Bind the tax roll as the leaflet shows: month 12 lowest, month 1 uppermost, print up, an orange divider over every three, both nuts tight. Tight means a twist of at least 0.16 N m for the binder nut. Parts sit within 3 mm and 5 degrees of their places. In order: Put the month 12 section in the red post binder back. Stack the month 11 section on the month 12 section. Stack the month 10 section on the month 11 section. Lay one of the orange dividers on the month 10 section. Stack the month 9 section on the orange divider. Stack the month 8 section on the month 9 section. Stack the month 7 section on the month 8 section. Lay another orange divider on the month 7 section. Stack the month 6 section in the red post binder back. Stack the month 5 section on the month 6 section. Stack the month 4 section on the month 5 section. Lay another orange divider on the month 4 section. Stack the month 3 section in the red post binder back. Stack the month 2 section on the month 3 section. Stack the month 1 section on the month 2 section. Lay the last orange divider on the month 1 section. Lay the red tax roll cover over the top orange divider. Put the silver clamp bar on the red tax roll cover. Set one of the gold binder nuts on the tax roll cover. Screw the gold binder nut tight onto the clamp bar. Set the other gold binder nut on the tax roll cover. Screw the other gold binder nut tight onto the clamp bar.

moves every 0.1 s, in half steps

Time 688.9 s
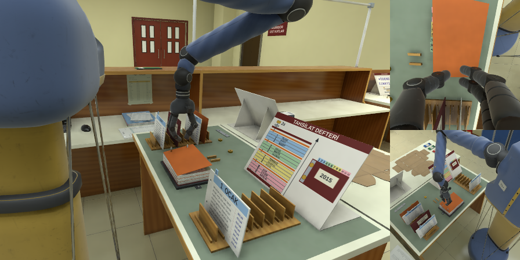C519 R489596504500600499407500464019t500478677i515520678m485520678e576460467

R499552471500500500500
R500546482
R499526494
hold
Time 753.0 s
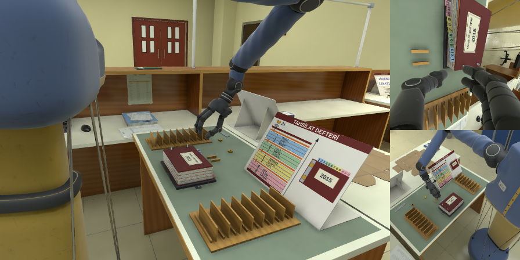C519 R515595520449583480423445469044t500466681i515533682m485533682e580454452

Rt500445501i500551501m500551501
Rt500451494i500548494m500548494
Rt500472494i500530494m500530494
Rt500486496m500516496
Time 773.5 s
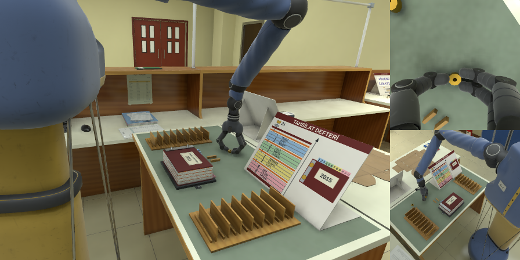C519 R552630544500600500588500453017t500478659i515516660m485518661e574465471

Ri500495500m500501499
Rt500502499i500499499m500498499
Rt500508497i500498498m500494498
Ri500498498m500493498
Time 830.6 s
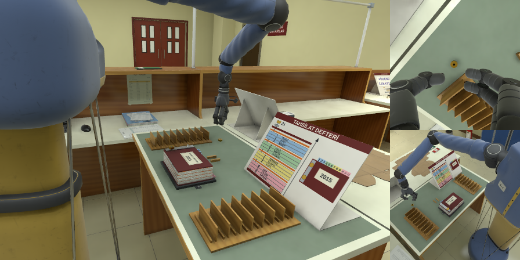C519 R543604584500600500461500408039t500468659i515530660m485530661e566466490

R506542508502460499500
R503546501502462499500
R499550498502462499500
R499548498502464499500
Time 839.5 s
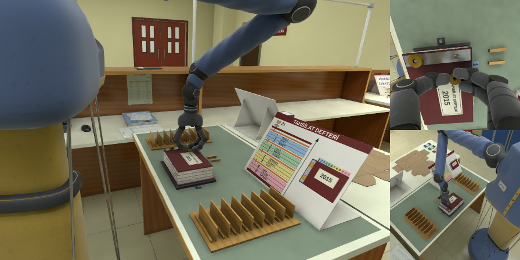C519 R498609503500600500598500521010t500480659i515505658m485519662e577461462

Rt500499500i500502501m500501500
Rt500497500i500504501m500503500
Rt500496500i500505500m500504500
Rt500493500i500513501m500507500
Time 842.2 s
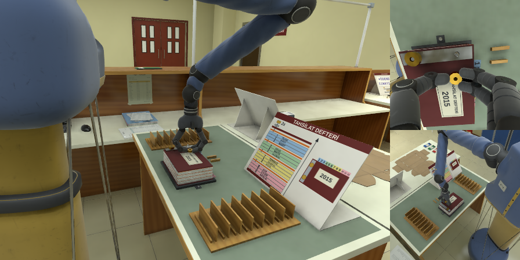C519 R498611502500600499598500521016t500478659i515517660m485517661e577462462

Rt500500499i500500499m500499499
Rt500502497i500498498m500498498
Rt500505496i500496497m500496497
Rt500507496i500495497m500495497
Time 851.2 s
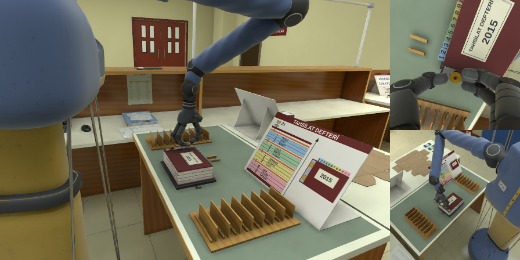C519 R495608514499600498426498433027t500475659i515524660m485524661e575464470

R497496499500400500500
R496496497500400500500
R496498497501400502500
R496498497501398502500
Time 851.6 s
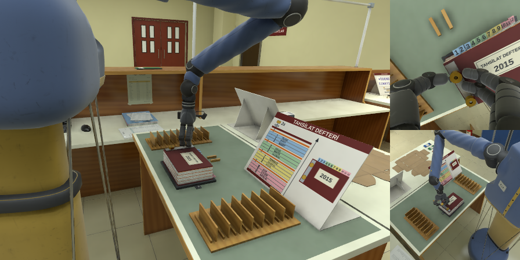C519 R495608514500600498491498400027t500475659i515524660m485524661e574464470

R496498497502402499500
R497496499502402499500
R496496497500404500500e502496499
R498496496500404500500
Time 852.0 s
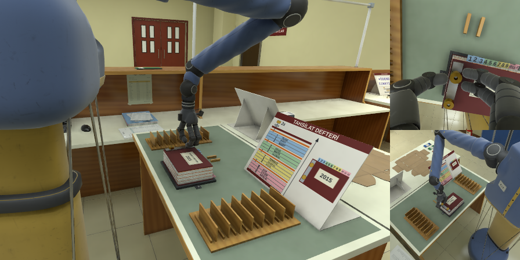C519 R495608514500600499558499419027t500475659i515524660m485524661e574464471

R496498497501404502500
R498498496501404502500
R498496496500404500500e502494499
R498496496500402500500
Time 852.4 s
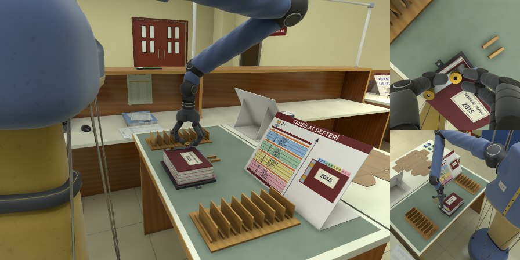C519 R495608514500600499597500475027t500475659i515524660m485524661e574463471

R497496499500402500500
R498498496501404502500
R498498496503426501500
R498498496502462499500
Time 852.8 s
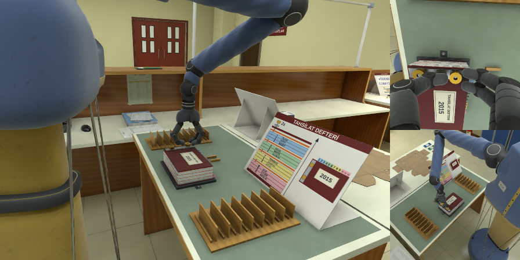C519 R495608514500600499592500540027t500475659i515524660m485524661e575463470

hold
hold
R499500498t500506500i500496500m500495500
R499502498500502500500t500507500i500495500
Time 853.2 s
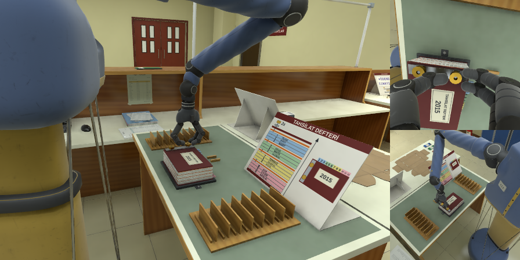C519 R495608514500600500590500544025t500476659i515523660m485523661e574464470

R499502498500504500500i500495500m500494500
R499500498500506500500t500498500i500495500m500494500
R499500498500510500500i500495500m500494500
R499500498500514500500i500495500m500500499
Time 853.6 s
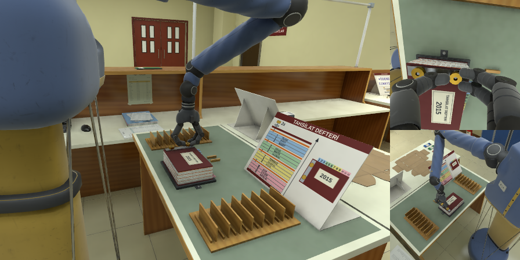C519 R495609514500600499592500540017t500478659i515517660m485517661e574464471

R497498499500524500500t500501499i500500499m500499499
R497498499500540500500t500505498i500499499m500497498
R496498497500564500500t500507497i500497498m500494498e502494499
R497496499500588500500t500509495i500494497m500492496
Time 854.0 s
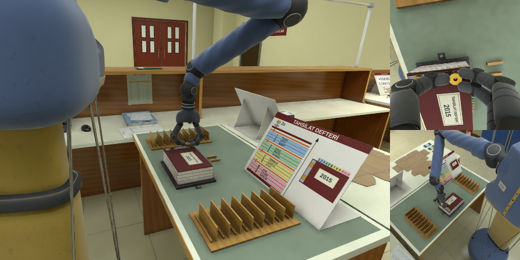C519 R495609514500600499599500511015t500479658i515516660m485516660e574464471

R497496499500600500500t500508496m500493497
R499496498500600500500t500508496i500493497m500492497
R499496498500600500500
R499496498500600500500
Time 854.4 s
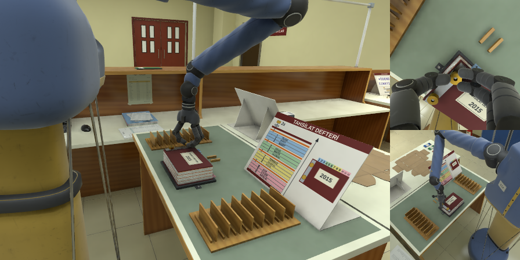C519 R495609514499600499582500442013t500480658i515515660m485515660e575464470

R499496498500600500500
R499498498500600500500e501496497
R499496498499602498500
R497496499499602498500
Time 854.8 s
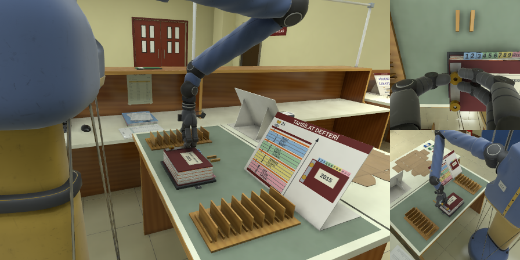C519 R495609514500600499522500402013t500480658i515515660m485515660e575464470

R499498498500600500500
R499498498502596499500
R499498498500596500500
R499496498500598500500e500494500
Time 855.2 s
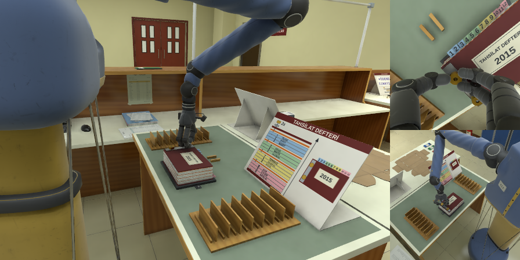C519 R495609514500600500461500408013t500480658i515515660m485515660e575464469

R499496498500596500500
R497498499500596500500
R496498497500596500500
R498498496500596500500
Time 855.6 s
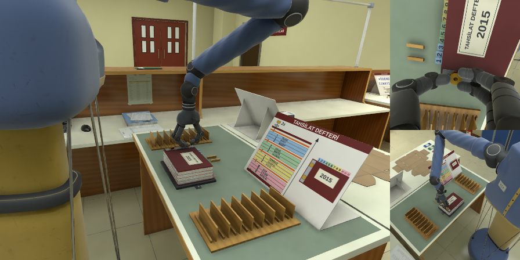C519 R495609514500600500407500463013t500480658i515515660m485515660e575464470

R498498496500598500500
R497496499500596500500
R496498497500596500500
R496498497498596501500e499496503
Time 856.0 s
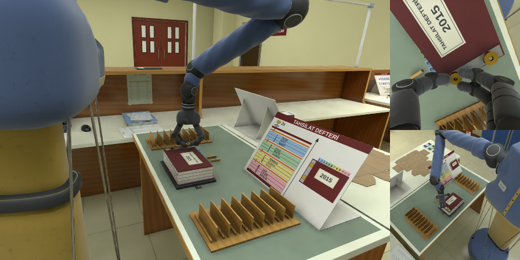C519 R495609514501600500406500533013t500480658i515515660m485515660e575465469

R497496499498594501500
R497498499500596500500
R497498499500598500500
R497498499500596500500
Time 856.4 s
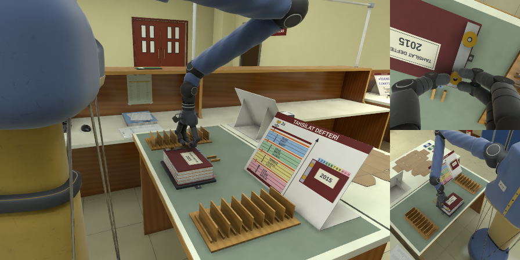C519 R495609514500600499441501581013t500480658i515515660m485515660e575465470

R497498499500596500500
R497498499500596500500
R497498499500596500500
R497498499500596500500e502494499
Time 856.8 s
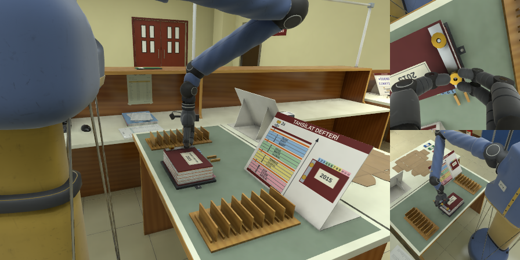C519 R495609514500600499516501599013t500480658i515515660m485515660e575465469

R497498499500568500500
R497496499500532500500
hold
hold
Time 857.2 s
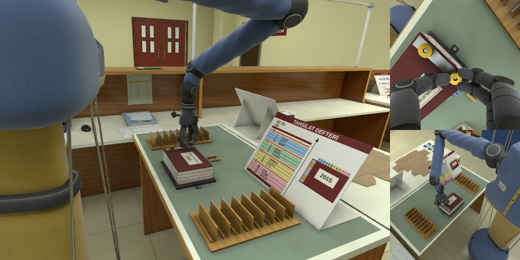C519 R495609514500600499546501589013t500479658i515515660m485515660e575465470

R499498498502498499500t500507497
R499496498502496499500t500503499i500497499m500497499
R499496498500492500500t500499500i500501500m500501500
R497496499500488500500t500498500i500502500m500502500
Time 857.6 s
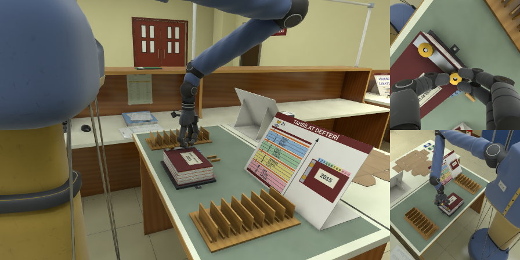C519 R495609514500600499543501590014t500478659i515515660m485516661e575465470

R496494497500478500500t500497500i500503500m500503500
R498494496500462500500t500497500i500504500m500504500
R498494496500438500500t500495500i500507500m500508500
R499494498500416500500t500498500
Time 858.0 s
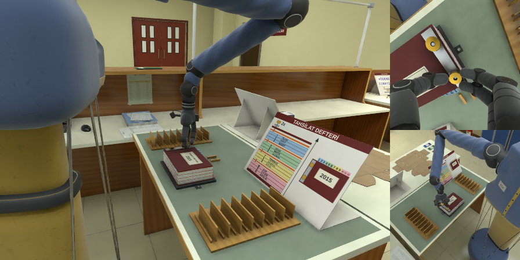C519 R495609514500600499516501599023t500474659i515520660m485521661e575465469

R499494498500406500500m500504499
R499496498500404500500t500501500
R499498498500402500500
R499498498501402502500e501492497
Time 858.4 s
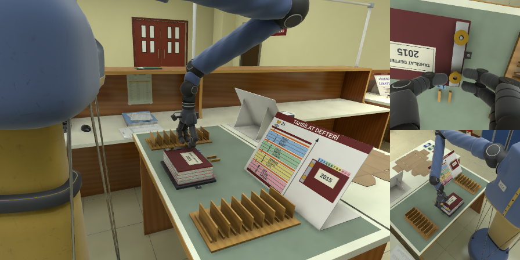C519 R495608514500600499449501586028t500474659i515524660m485524660e575465469

R499498498501404502500
R497496499502406499500
R498496496500404500500
R499496498500404500500
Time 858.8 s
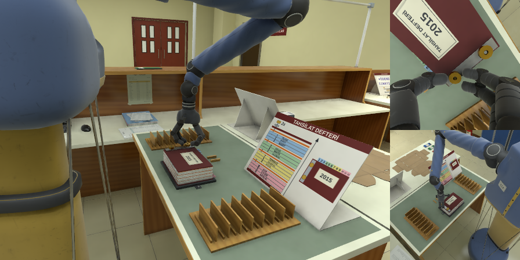C519 R495608514499600499406500533027t500474659i515524660m485525660e575464469

R500498500500402500500
R497498499500404500500
R497498499501404502500
R497496499501404502500e500492500
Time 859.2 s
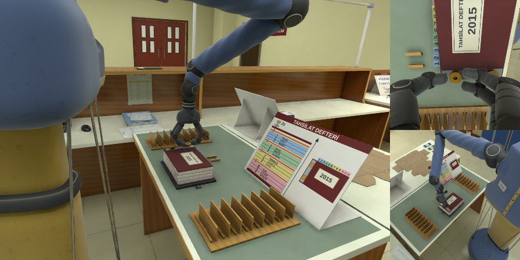C519 R495608514499600499407499464027t500474659i515524660m485525660e575464469

R497496499502402499500
R497496499502402499500
R498498496500400500500
R497498499500398500500
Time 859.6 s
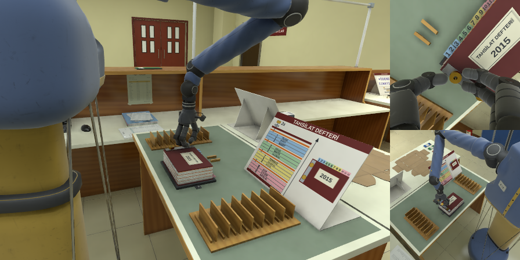C519 R495608514500600499446499416027t500474659i515524660m485525660e575464470

R497498499500398500500
R496498497500400500500
R496496497501400502500e498494501
R496496497501400502500
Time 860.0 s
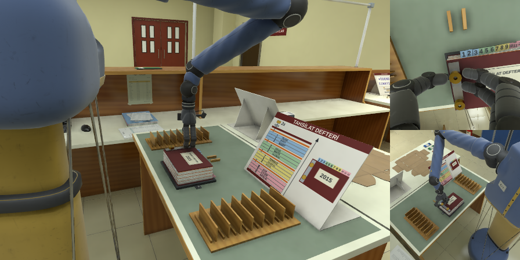C519 R495609514500600498526498403027t500474659i515524660m485525660e574464471

R497496499501402502500
R498498496500402500500
R496498497502404499500
R496496497502402499500
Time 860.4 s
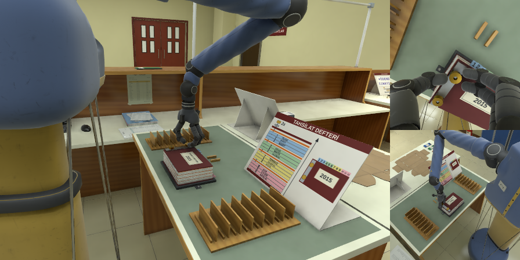C519 R495608514500600498582499443027t500474659i515524660m485525660e574464471

R498496496500402500500
R498498496500404500500e504492498
R498498496501404502500
R497496499501404502500
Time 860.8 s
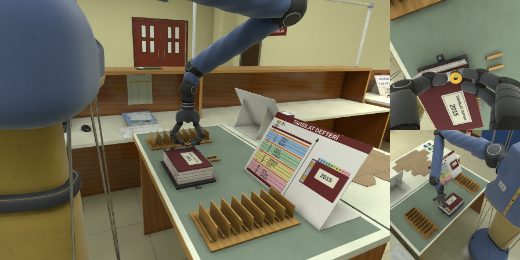C519 R495608514500600499599500511027t500474659i515524660m485525660e574463471

R498496496500424500500
R498498496500460500500
hold
hold
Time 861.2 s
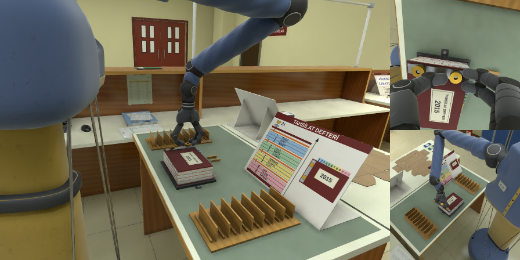C519 R495608514500600499590500545027t500474659i515524660m485525660e574463471

R497496499
Rt500505500i500495500m500495500
R497500499500502500500
R499502498500504500500t500505500i500495500m500495500
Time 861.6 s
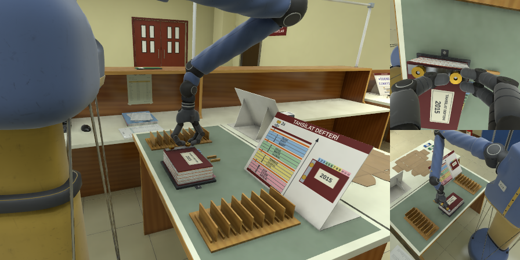C519 R495609514500600499590500543019t500478659i515520660m485521660e574463471

R498502496500506500500t500503500i500495500m500495500
R498500496500508500500t500498500i500495500m500495500
R499500498500510500500i500495500m500495500
R499500498500518500500t500501499i500499499m500499499
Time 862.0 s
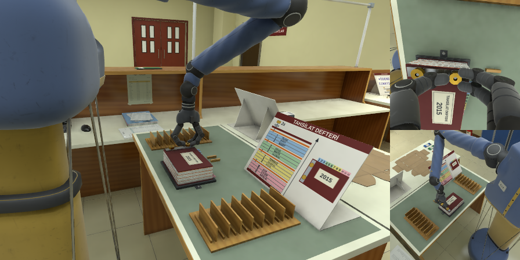C519 R495609514500600499593501537016t500477659i515515661m485516660e574464471

R496498497502530499500t500506497i500498498m500498498
R496498497501550497500t500509496i500496497m500496497
R497498499499574498500i500495497m500495497
R499496498500590500500t500508497i500493497m500493497e498494501
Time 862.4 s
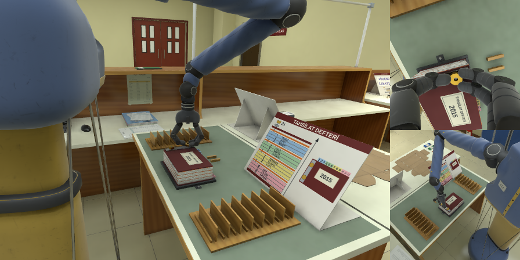C519 R495610514500600499600499496013t500480657i515516659m485517659e574464472

R499496498500596500500
R499496498500596500500
R499498498499598498500
R499498498501598497500
